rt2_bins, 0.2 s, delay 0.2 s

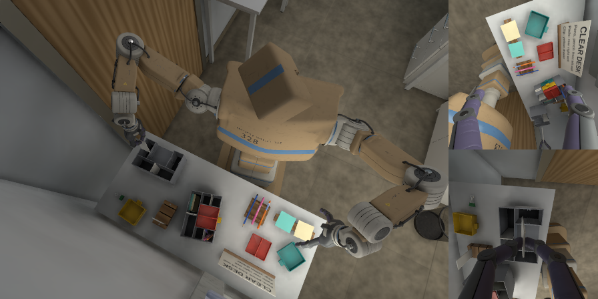R 187 -521 240, 8 -2 -100, -98 17 -8, 0, tips 0 -5 145, 0 7 146. L 370 212 383, -9 -27 -96, 90 -43 3, 126, tips 0 75 146, 0 -74 147. Base. Camera 464 -69 1316, -29 -8 -95, -26 97 0

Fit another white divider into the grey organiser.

0 128 127 126 129 130 128 255 128 128 128 128 128 128 128 128 128 128 128 128 0 128 128 128 128 128 128 128 128 128
